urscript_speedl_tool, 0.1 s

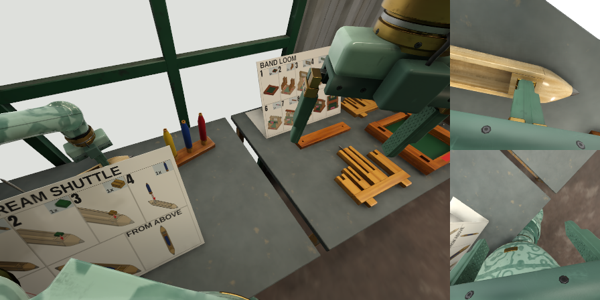R 157 176 168, 0 100 0, 98 0 -21, 110. L -422 518 379, 0 100 0, 75 0 66, 0. Camera 1386, 0 76 65, 100 0 0

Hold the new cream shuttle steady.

speedl(in_tool([-0.003, 0.002, 0.000, 0.00, 0.00, 0.00]), a=5) # right
rq_move(0) # right
speedl(in_tool([-0.004, 0.006, -0.060, 0.00, 0.00, 0.00]), a=5) # left
rq_move(254) # left
